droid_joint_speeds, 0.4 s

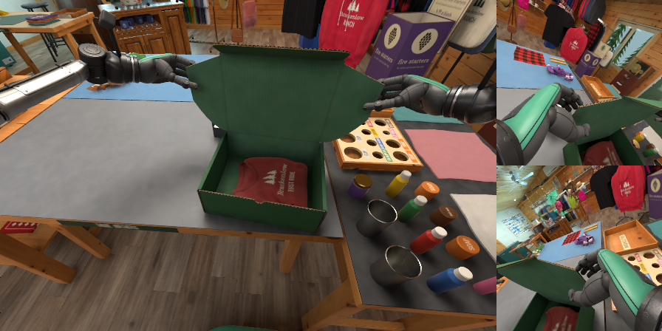R joints 68 71 -63 96 125 -28 26, 596 -222 256, 12 90 -42, 99 -12 2, 40, tips 15 19 124, 21 74 126, 4 75 125, -13 75 122, -27 77 109. L joints 86 52 -80 64 149 -47 0, 655 196 261, -10 -90 -42, -99 12 -3, 40, tips 15 -19 124, 21 -74 125, 4 -74 126, -12 -75 121, -28 -77 109. Torso joints 251. Base. Head 6 40. Camera 135 8 504, 68 7 -73, 10 -100 -1

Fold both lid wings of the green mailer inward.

[0.00, 0.00, 0.00, 0.00, 0.00, 0.00, 0.00, 0.69, 0.000, 0.014, 0.000, 0.000, -0.015, 0.000, 0.000, -0.011, 0.001, 0.000, -0.013, 0.000, 0.000, -0.012, 0.000, 0.00, 0.00, 0.00, 0.00, 0.00, 0.00, 0.00, 0.67, 0.000, -0.009, 0.001, 0.000, 0.011, 0.000, 0.000, 0.013, 0.000, 0.000, 0.012, 0.000, 0.000, 0.015, 0.000, 0.000, 0.000, 0.000, 0.000, 0.00, 0.00]
